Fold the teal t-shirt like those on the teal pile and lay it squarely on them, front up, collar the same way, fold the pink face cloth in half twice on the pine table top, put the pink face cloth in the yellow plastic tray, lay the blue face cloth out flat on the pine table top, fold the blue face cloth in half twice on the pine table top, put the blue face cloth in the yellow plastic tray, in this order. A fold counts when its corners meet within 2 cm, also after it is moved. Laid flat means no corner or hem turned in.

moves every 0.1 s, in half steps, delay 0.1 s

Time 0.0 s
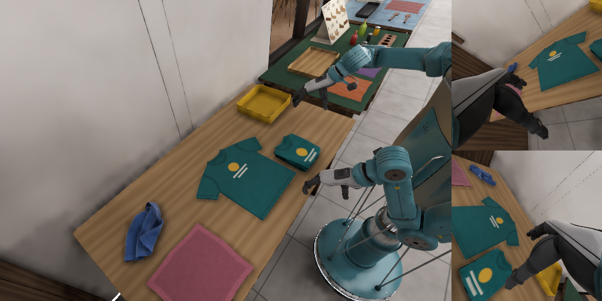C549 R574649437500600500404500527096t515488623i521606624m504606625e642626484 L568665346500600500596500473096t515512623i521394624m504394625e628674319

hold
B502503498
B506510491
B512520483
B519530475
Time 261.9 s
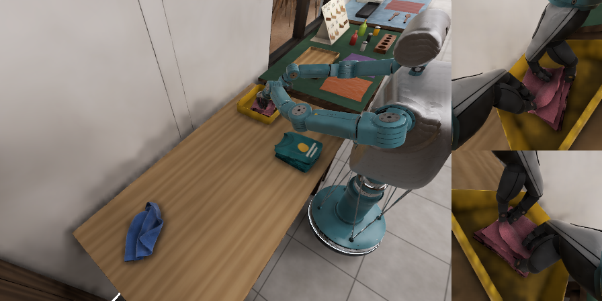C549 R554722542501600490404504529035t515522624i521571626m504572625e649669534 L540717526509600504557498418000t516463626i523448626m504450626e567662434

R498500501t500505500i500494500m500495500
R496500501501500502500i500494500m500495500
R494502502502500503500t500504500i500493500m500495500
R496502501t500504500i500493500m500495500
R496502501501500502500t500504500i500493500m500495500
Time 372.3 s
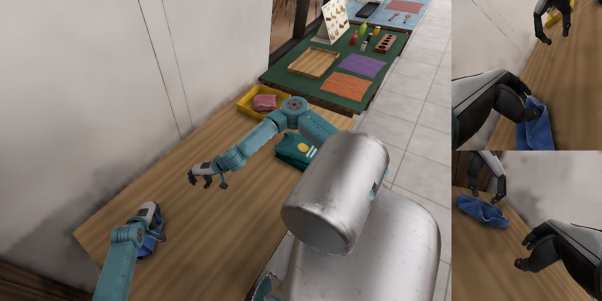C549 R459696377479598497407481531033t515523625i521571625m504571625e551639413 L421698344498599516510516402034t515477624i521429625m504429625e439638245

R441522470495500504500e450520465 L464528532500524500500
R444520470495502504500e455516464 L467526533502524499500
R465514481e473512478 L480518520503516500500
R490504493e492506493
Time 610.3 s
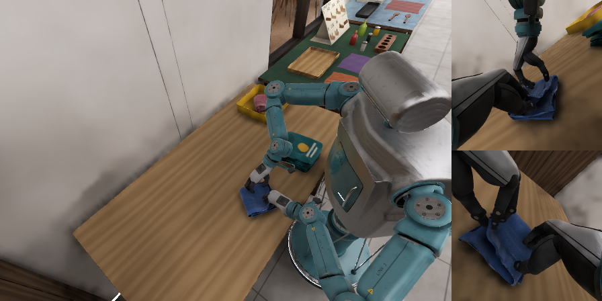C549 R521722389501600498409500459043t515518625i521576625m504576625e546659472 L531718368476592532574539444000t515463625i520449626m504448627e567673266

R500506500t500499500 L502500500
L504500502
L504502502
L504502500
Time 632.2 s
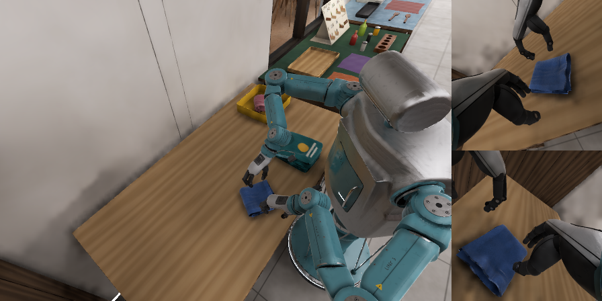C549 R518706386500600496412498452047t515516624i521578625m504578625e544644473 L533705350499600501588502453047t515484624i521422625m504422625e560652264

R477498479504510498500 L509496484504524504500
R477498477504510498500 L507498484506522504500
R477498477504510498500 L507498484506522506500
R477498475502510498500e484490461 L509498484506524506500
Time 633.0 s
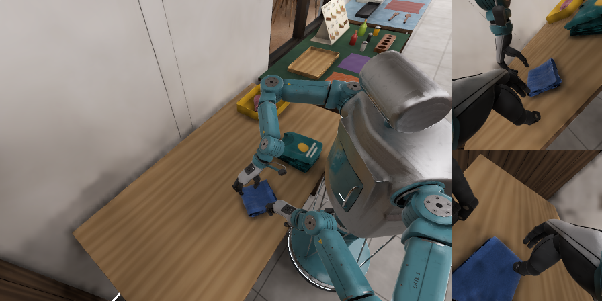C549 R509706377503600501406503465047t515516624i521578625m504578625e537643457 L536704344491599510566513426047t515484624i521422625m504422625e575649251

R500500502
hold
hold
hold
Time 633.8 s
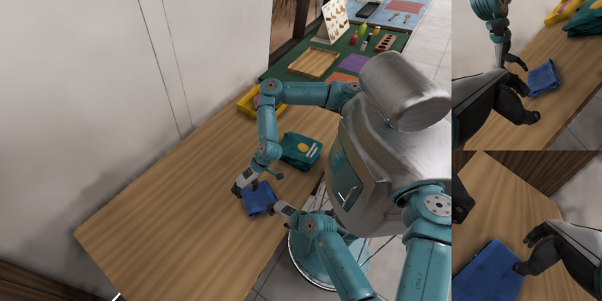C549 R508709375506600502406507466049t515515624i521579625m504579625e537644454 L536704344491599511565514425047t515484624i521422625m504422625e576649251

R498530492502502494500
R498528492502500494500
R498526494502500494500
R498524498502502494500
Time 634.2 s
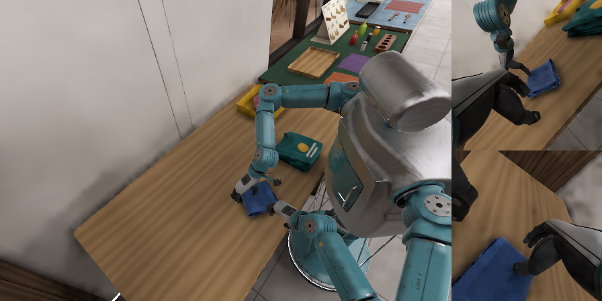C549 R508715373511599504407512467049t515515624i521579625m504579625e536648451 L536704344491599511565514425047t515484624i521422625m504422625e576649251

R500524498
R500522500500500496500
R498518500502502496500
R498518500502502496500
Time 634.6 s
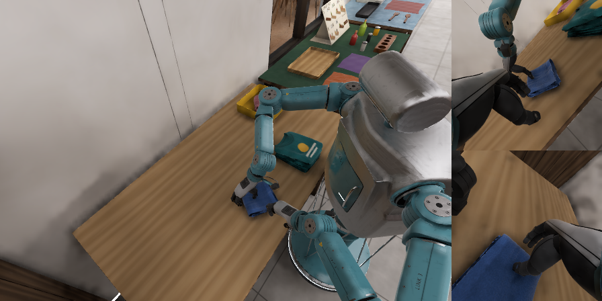C549 R508720373515599505407516468049t515515624i521579625m504579625e536651449 L536704344491599511565514425047t515484624i521422625m504422625e576649251

R500518500500502496500e498502492
R500516502500502496500
R498514502502504496500
R500514500
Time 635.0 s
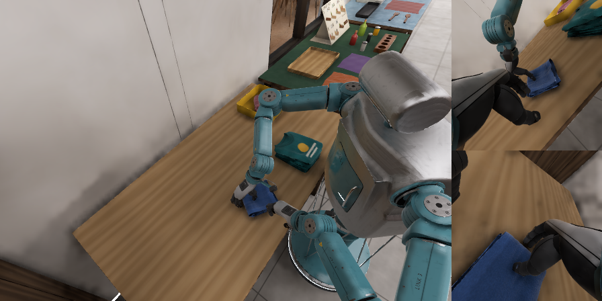C549 R507724373518598506407519469049t515515624i521579625m504579625e536652448 L536704344491599511565514425047t515484624i521422625m504422625e576649251

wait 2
Rt500499500
hold
Rt500503500i500497500m500497500
R502500502500500498500t500505500i500495500m500495500
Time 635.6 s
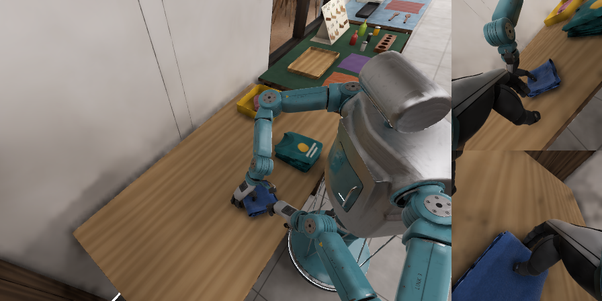C549 R507725373519598506407520470050t515515624i521579625m504579625e536652447 L536704344491599511565514425047t515484624i521422625m504422625e576649251

R504500502500500496500m500495500
R504500502502500496500t500504500i500495500m500495500
R504502500502500496500t500501500i500499500m500499500
R504502500500500494500t500505500i500497500m500499500
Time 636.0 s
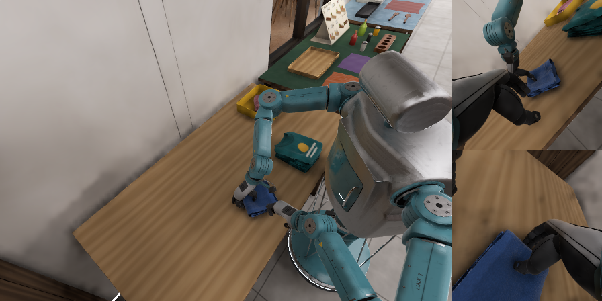C549 R508725373521598507407522471040t515519624i521574625m504574625e536652447 L536704344491599511565514425047t515484624i521422625m504422625e576649251

R504500502t500499500i500501500
R502500502500500498500t501504500i500497500m500497500
Rt501509498i500494499m500495499
Rt501510498i500492499
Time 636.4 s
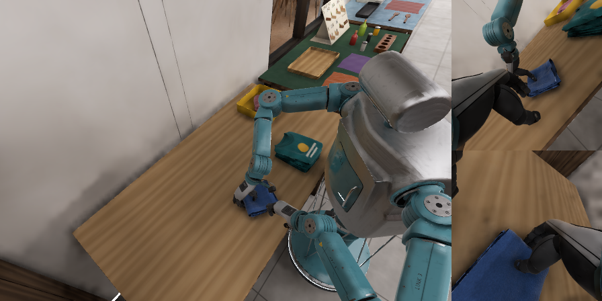C549 R509725374524597507408525471037t515521624i521573625m504573625e536652447 L536704344491599511565514425047t515484624i521422625m504422625e576649251

Ri500495499m500497499
Rt500502500m500498500
Rt499499501i500500501
Rt499498501i500501501
hold
R502498500500500506500m500499500
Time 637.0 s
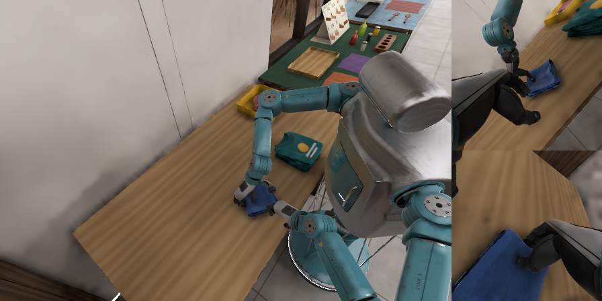C549 R509725373524597507408525471025t516527624i521567625m504567625e536652447 L536704344491599511565514425047t515484624i521422625m504422625e576649251

R504496500497500512500
R504496502495500516500t500499500
R502496502493500518500
R502496500493500518500
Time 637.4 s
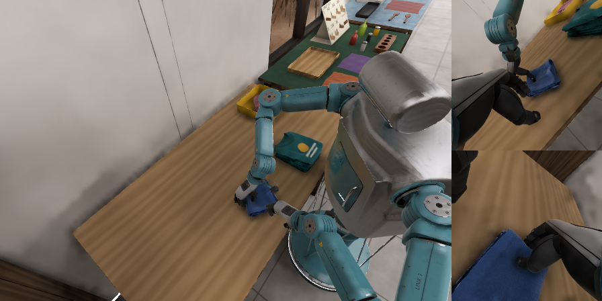C549 R509725374517598506406517470025t515527624i521567625m504567625e536652448 L536704344491599511565514425047t515484624i521422625m504422625e576649251

R504496500495500518500
R504496500495500520500t500499500
R504496502493500520500
R504496502493500520500e503506510
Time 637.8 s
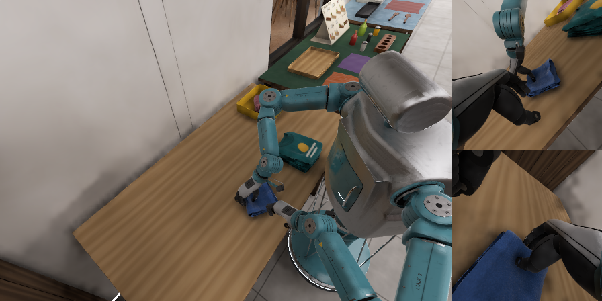C549 R509724373503600501405503470026t515526624i521567625m504567625e537654451 L536704344491599511565514425047t515484624i521422625m504422625e576649251

R504496500493500520500
R504498500493500522500
R504498502495500520500
R504500502497500512500
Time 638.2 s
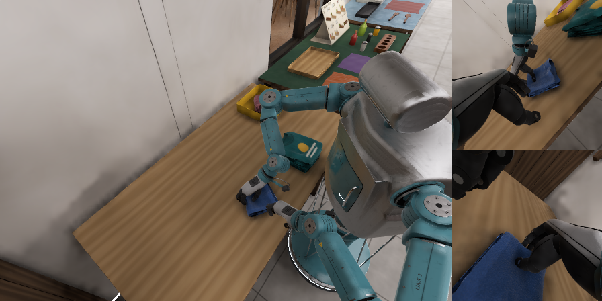C549 R509723373487599496406487470027t515525624i521567625m504567625e538656454 L536704344491599511565514425047t515484624i521422625m504422625e576649251

hold
hold
hold
R496500500500500498500i500501500m500501500 L497500488500506500500
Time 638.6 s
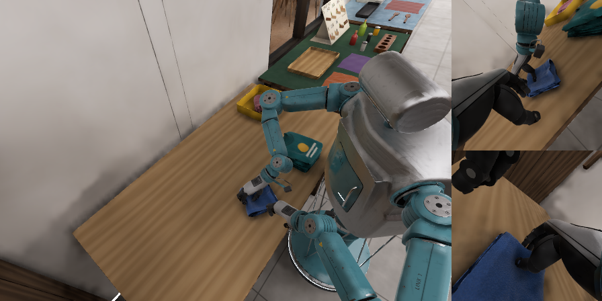C549 R510722374482598495406481470026t515525624i521567625m504567625e539658454 L536704344491599511565514425047t515484624i521422625m504422625e576649251

R494500498502500494500t500497501i500504501m500504501 L493500474502510502500
R492500498502500490500t500494501i500507501m500508501 L490502469502510502500
R492502498502500490500t500493500i500507500m500508500 L489502471502508500500
R494502500505500488500t500494500m500505500 L489500475502508500500
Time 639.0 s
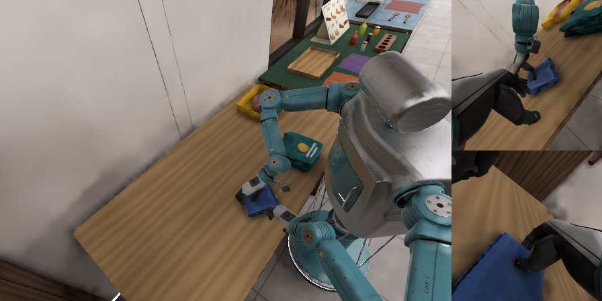C549 R509723373487599496406486470035t515522625i521572626m504572625e538657454 L535704339491599512560516421047t515484624i521422625m504422625e580647248

R496502498505500488500t500495500 L487500477502508502500
R498502498505500486500i500501500 L487500479502510502500e510484495
R498504500505500484500 L487500481502508502500
R498504500505500484500 L487500483502508502500
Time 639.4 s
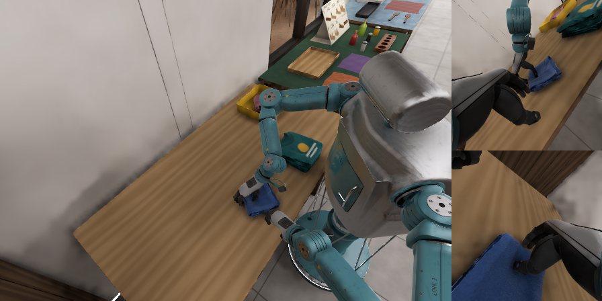C549 R508723373497600499405497470043t515517624i521575625m504575625e538655452 L532704334490598514554517418047t515484624i521422625m504422625e583645246

R496504498505500482500t499498500 L489502483502508500500
R496504498505500480500e493486486 L487500483502506500500
R496506498505500480500t499499500 L487500487502506502500
R496508500507500478500 L489500489502506502500
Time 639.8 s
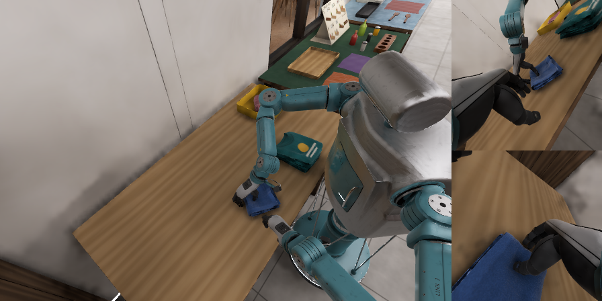C549 R508724373511599503405511470044t515516624i521575626m504575625e537653450 L529704331490598517550519416047t515484624i521422625m504422625e585643245

R496508500507500478500 L489500489502506500500
R498506500505500486500t500501500
R500502500
hold
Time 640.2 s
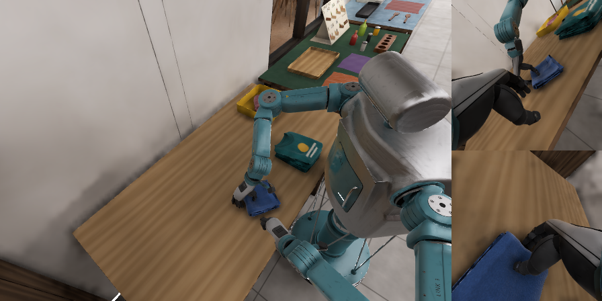C549 R508725373523597507407524471044t515517624i521575626m504575625e536652446 L527704329490598518547520414047t515484624i521422625m504422625e585643245

hold
R502500500500500498500t501503500i500497500m500497500
R504500502502500494500t500505500i500495500m500495500
R504502502502500492500t500505500i500494500m500495500
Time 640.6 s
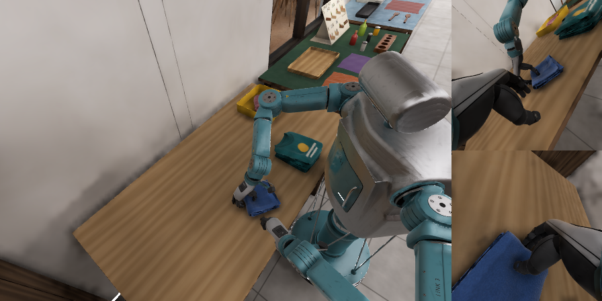C549 R508725373524597507408525471040t515519624i521574626m504574625e536652446 L527704329490598518547520414047t515484624i521422625m504422625e585643245

R504502500502500492500t500505500i500494500m500495500
R506500500502500492500t500504500i500494500m500495500
R506500502502500494500t500504500i500494500m500495500
R504500502t500504500i500494500m500495500
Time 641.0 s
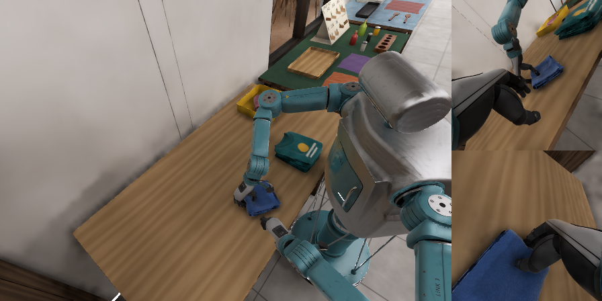C549 R510725374529595509409531471028t515524624i521566626m504567625e536652445 L527704329490598518547520414047t515484624i521422625m504422625e585643245

R504500502t500505500i500494500m500495500
R506498502t500505500i500494500m500495500
R506498500t500505500i500493500m500495500
R504498502t500506500i500493500m500495500
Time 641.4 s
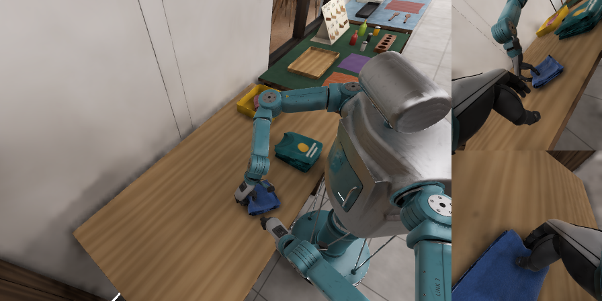C549 R511725374530595509410531471018t515528625i521560626m504562625e536652446 L527704329490598518547520414047t515484624i521422625m504422625e585643245

R504498502t500506500i500493500m500495500
Rt500507500i500492499m500494500
Rt500508499i500491498m500494499
Rt500504499m500494500
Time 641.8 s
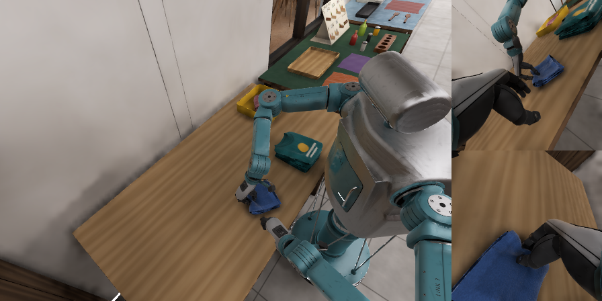C549 R511724374530595509409531471009t515531626i522554627m504556626e536651446 L527704329490598518547520414047t515484624i521422625m504422625e585643245

Ri499496498m500493499
Rm500493499
Rt500508499i499496499m500497499
Rt501514497i499494498m500497498
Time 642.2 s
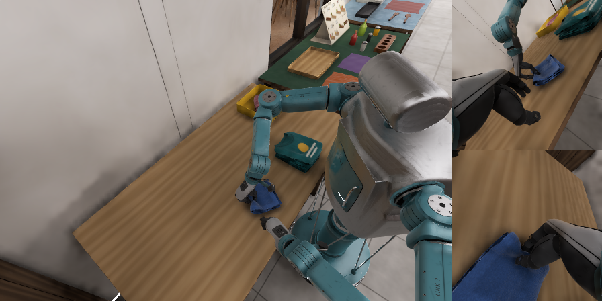C549 R511724374530595509409531471008t515528626i521551626m504552627e536651446 L527704329490598518547520414047t515484624i521422625m504422625e585643245

Rt502520495i499491497m501496497
Rt502522493i499488495m501494496
Rt502521494
hold
Rm500493497
R500500500
R504494500
R506486502
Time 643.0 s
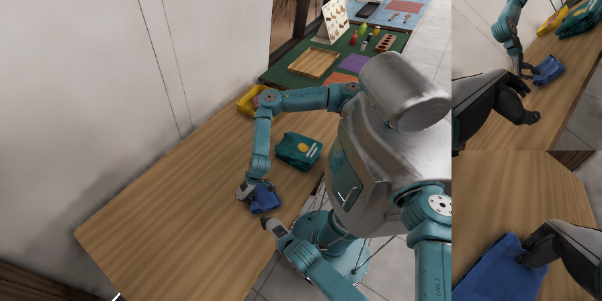C549 R511724374530595510410532471006t515531626i522551626m504553626e536651446 L527704329490598518547520414047t515484624i521422625m504422625e585643245

R508480502500500502500
R510478502
R512478503500500502500
R512478505498500502500e499480510
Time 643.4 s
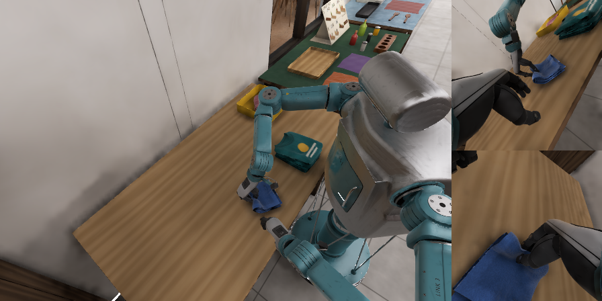C549 R513720375529595509409531471006t515531626i522551626m504553626e536649448 L527704329490598518547520414047t515484624i521422625m504422625e585643245

R512476505498500504500e501480512
R514474505
R516472505500500502500 L500500500
R518472505500500502500
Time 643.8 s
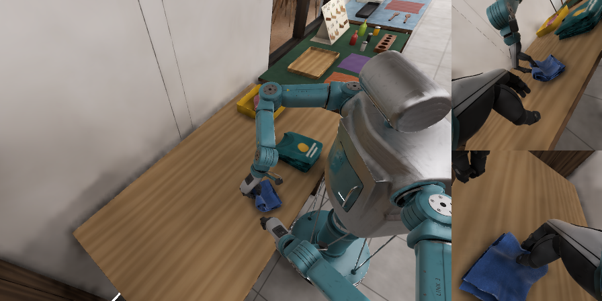C549 R516715376527596508408528471006t515531626i522551626m504553626e536646450 L527704329490598518547520414047t515484624i521422625m504422625e585643245

R518470505500500504500
R518468505
R518468505498500502500
R518468505498500504500 L498498500
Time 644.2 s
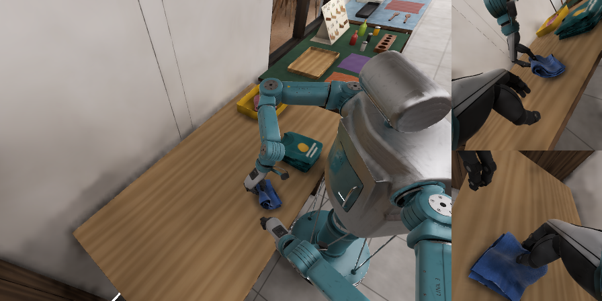C549 R520708377525597508408526471006t515531626i522551626m504553626e536642452 L527704329490598518547520414047t515484624i521422625m504422625e585643245

R518466507 L494494506500498500500
R516464507500500502500 L489490511500496500500
R516462507500500504500e503472510 L481482519500492500500
R518460505e503470510 L475476525498488500500
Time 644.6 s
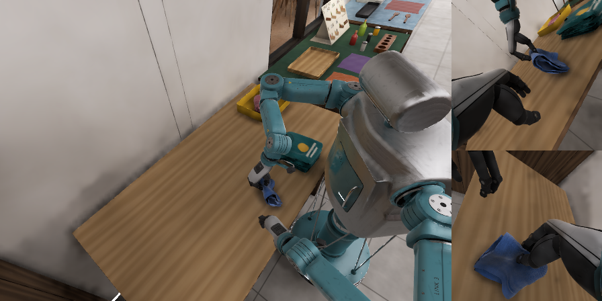C549 R523701378522597507407523471006t515531626i522551626m504553627e537639455 L526703331490598518549520415047t515484624i521422625m504422625e584643246

R516458507500500504500 L470472531498488500500
R514460507 L468470532498488500500
R514462509498500502500 L468470530500488500500
R512464509498500502500 L473474527500488500500e467484522
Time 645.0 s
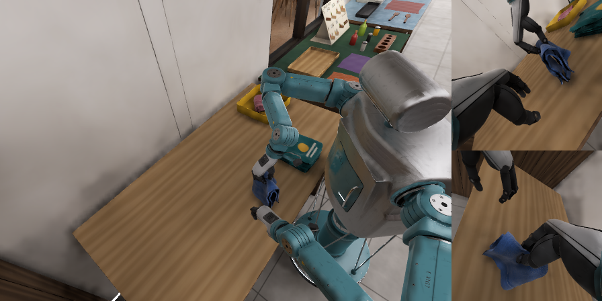C549 R527692380519598507407520471006t515531626i522552626m504553627e538633457 L519696337489598516557519420047t515484624i521422625m504422625e576641250

R507468510500500502500 L479480521500490500500
R503470512500500502500 L483482517498492500500
R499470516 L483484515498492500500
R497472520500502502500 L483484517500492500500
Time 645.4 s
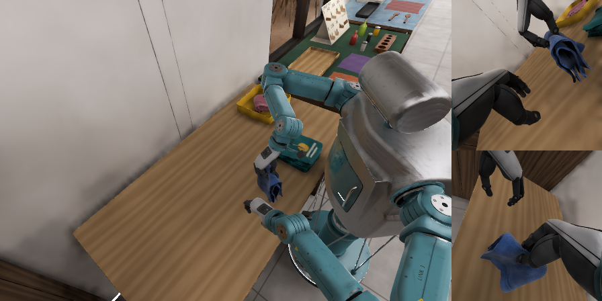C549 R528685382518598506406519471006t515531626i522552626m504553627e539630460 L515692342489598514562518424047t515484624i521422625m504422625e571638254

R493472522 L483486517500494500500
R489474523498502502500 L485486515500494500500
R485474527498502502500e517484529 L485486513500494500500
R480474531500502502500 L487486515500494500500
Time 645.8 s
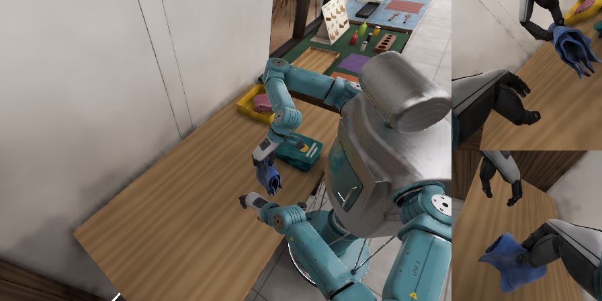C549 R526680387517599504406517472006t515532625i522552626m504553627e541627465 L511689345488598514566518427047t515484624i521422625m504422625e567637257

R476476533500502502500 L487486513498494500500
R474478533500504502500 L487488513498494500500
R470478537500504502500 L487490511500496500500
R468478538500504502500 L490490509500496500500
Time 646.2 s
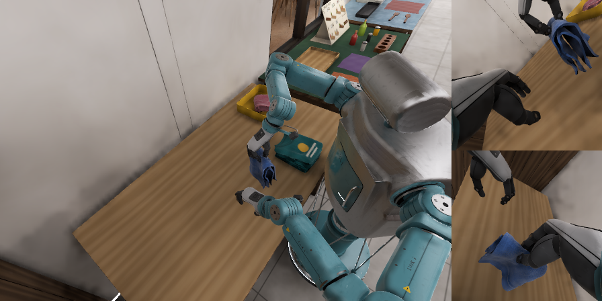C549 R521674394515599504405516474006t515532625i522552626m504553627e545625471 L508686348488599512569517430047t515484624i521422625m504422625e563635260

R464480540500504502500 L490490509500496500500
R462482542500504502500 L492492510500496500500
R460484544500504502500 L494494508
R460486542500504502500 L496494504500498500500
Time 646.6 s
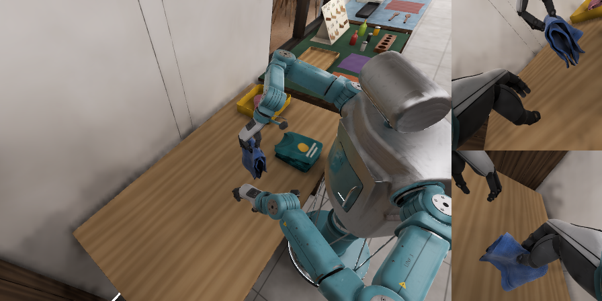C549 R513670403514599503404515477006t515532625i522552626m504553627e549625477 L506684350488599512571517432047t515484624i521422625m504422625e561635262

R475492527 L498496502
hold
hold
hold
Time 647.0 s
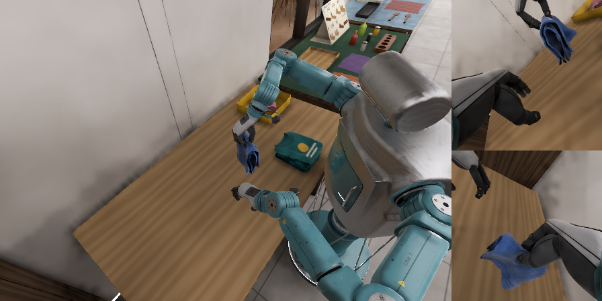C549 R509669408514599503403514478006t515532625i522552626m504553627e551626480 L506684350488599512572517432047t515484624i521422625m504422625e561634263

R500500500
hold
hold
hold
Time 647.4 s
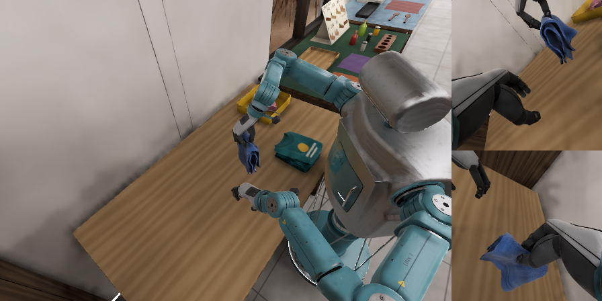C549 R509669408514599503403514478006t515532625i522552626m504553627e551626480 L506684350488599512572517432047t515484624i521422625m504422625e561634263

hold
hold
hold
hold
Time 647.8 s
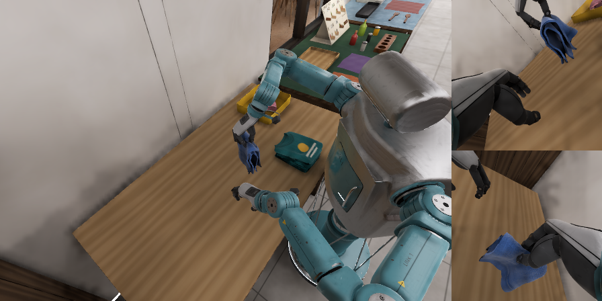C549 R509669408514599503403514478006t515532625i522552626m504553627e551626480 L506684350488599512572517432047t515484624i521422625m504422625e561634263

hold
hold
hold
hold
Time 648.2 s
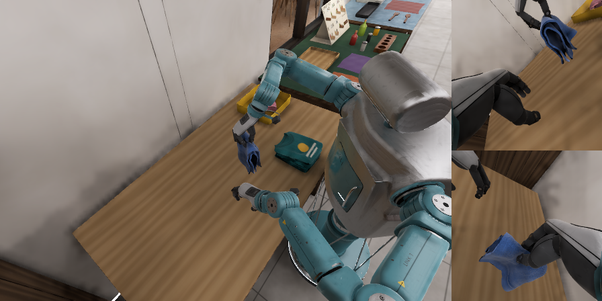C549 R509669407514599503403514478006t515532625i522552626m504553627e551626480 L506684350488599512572517432047t515484624i521422625m504422625e561634263

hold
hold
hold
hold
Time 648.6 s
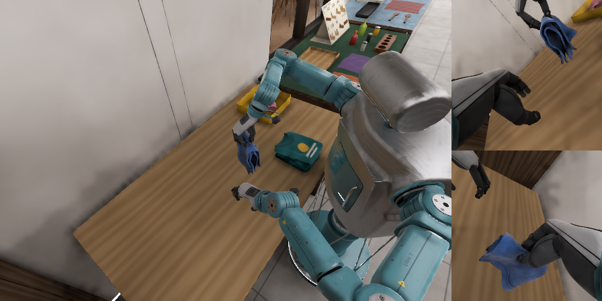C549 R509669407514599503403514478006t515532625i522552626m504553627e551626480 L506684350488599512572517432047t515484624i521422625m504422625e561634263

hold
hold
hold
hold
